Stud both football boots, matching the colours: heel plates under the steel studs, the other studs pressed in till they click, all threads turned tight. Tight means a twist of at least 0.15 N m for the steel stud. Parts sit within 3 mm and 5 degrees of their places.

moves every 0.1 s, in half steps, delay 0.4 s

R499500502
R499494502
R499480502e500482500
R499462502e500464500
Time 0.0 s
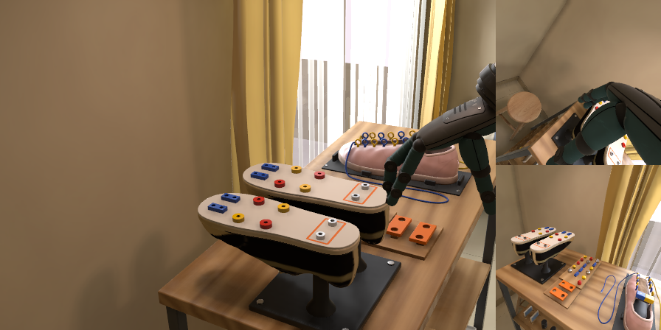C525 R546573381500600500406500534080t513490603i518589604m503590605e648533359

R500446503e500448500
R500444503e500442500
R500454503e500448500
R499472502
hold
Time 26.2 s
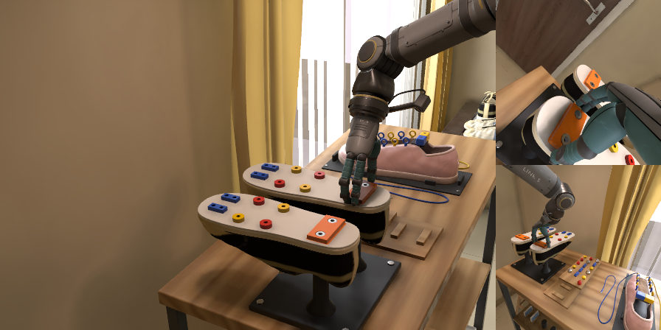C525 R540609459501600500447500415074t512496604i518583606m504582605e602530433

Rm500497500
hold
Ri500501500
R500496500
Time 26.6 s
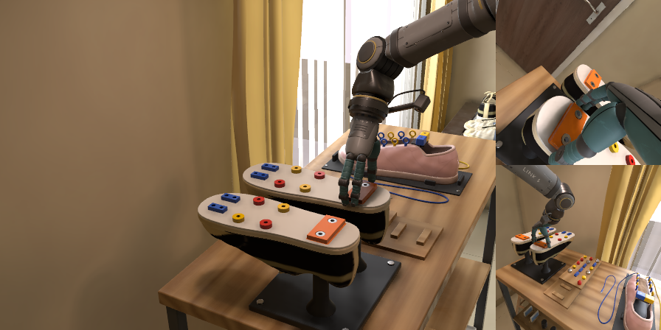C525 R540609459501600500447500415076t512495604i518583606m504585605e602530433

R500492500
R500486500
R501474503
R501454503
R501450503
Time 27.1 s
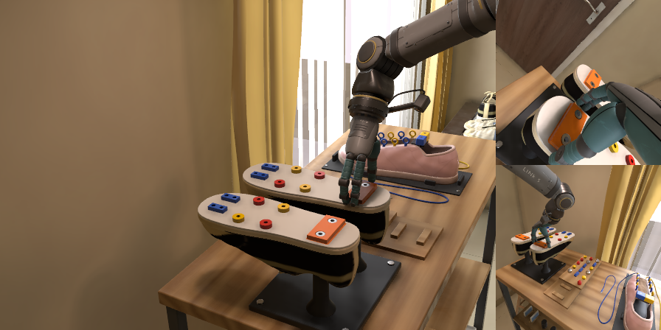C525 R540609459501600500447500415075t512495604i518583605m504583605e602530433

R502462501
hold
hold
R499498502
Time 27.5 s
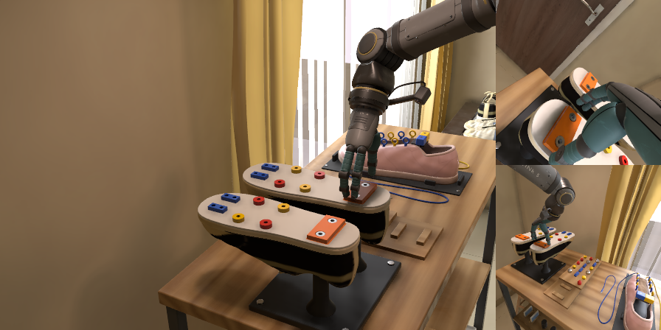C525 R540604459501600500447500415075t512495604i518583605m504583605e603530433

hold
hold
Ri499501500m500495500
Rt501498500i498503500m500477494
Rt500496499i496504499m501459476
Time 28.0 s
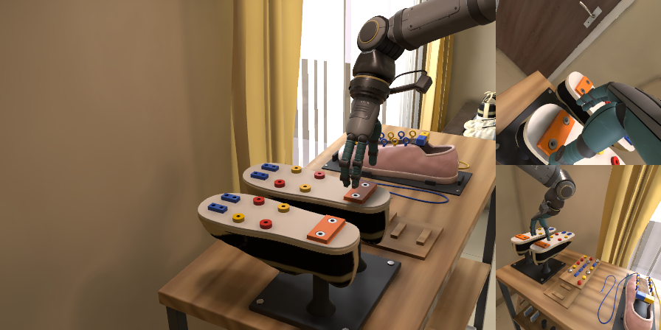C525 R540601459501600500447500415075t512495604i518583605m504583605e604529432

Rt500495499i496504499m501460462
Rt500496499m503476467
hold
Rm500498492
Rm500499495
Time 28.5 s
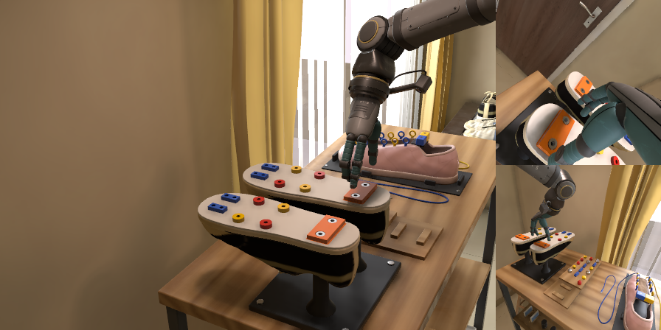C525 R540601459501600500447500415067t513494604i516586605m502561599e604529432

hold
Rt500502500i499499500m500500498
R499496515501500503500t500510501i499494501
R496490534503500506500t500516501i500489501
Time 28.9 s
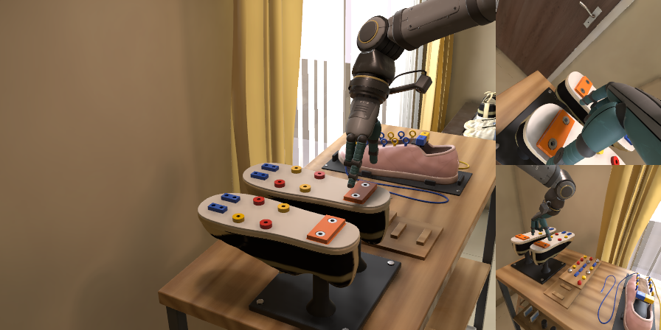C525 R540601459501600500447500415059t512490603i513588604m505537566e604529432

R491486568506500510500t500515501i500490500
R487488597509500514500t500513500i500493499
R485492621511500517500t500512500i500493499
R483496634512500520500t500512500i500490500
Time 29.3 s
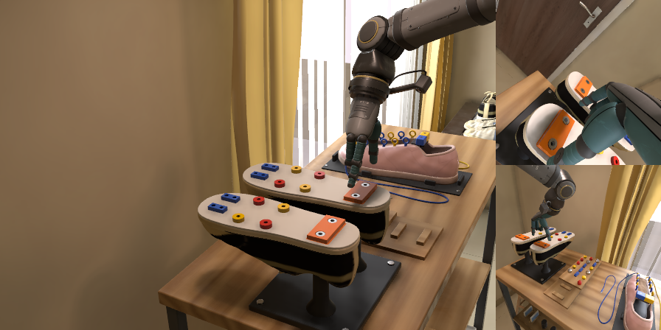C525 R540601459501600500447500415055t513493604i513584605m505536562e604529432

R481502637514500521500t500511500i500489500
R481510637514502521500t500509500i500488500e465558570
R479530629514502521500t500501499i500496499
R478556618514502521500t501511497i501487497m500500498
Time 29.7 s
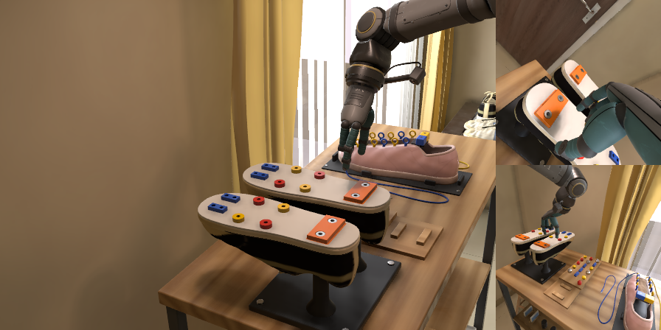C525 R538599471495600504447500415032t513510604i513573605m505536562e601532437

R477580603516500522500t500502500i500496500m500501500
R476598592515500524500t501507499i501492499m500500499
R475608584516500522500t501514496i502485495m500500498
R476612583514500521500t500501500i500498500m500500501
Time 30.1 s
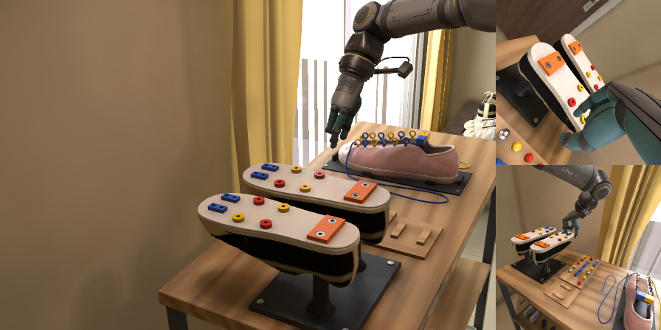C525 R534600493484598510447500415015t513520604i513560605m505536562e596540448

R477614578514500521500t499494502i499506502
R477614576514502521500t499490503
R481606560511502517500
R487594541
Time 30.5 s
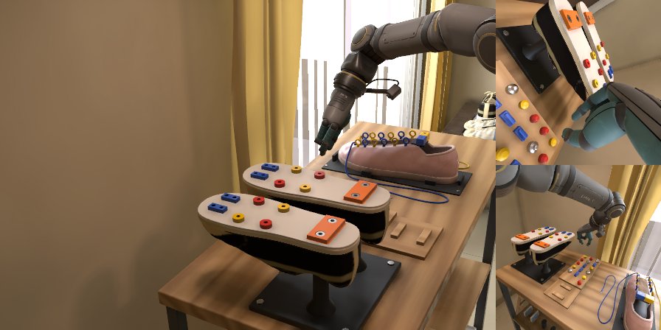C525 R530613509472595517447500415003t514528603i514551604m505537561e593552458

R493568521503500506500
R497540510
hold
hold
